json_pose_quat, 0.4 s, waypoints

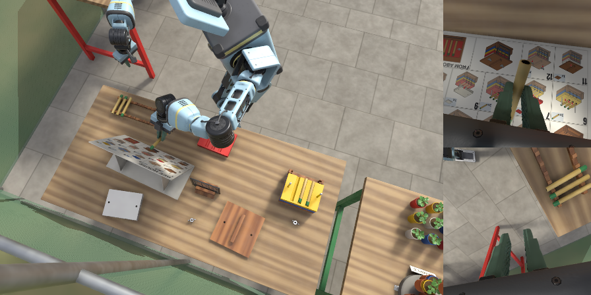R 502 -148 237, 4 -9 -99, 89 45 -1, 20. L 508 264 178, 41 25 -88, -53 85 -1, 14. Base. Camera 434 892 1540, -11 -32 -94, -91 42 -3
{"right": {"position": [0.502, -0.148, 0.237], "rotation": [0.043, 0.522, 0.852, -0.029], "gripper": 0.020}, "left": {"position": [0.508, 0.264, 0.178], "rotation": [0.237, -0.271, 0.931, 0.064], "gripper": 0.014}, "base": [0.000, 0.000, 0.000]}

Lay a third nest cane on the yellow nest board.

{"right": {"position": [0.502, -0.147, 0.237]}, "left": {"gripper": 0.000}, "base": [-0.020, 0.030, 0.240]}
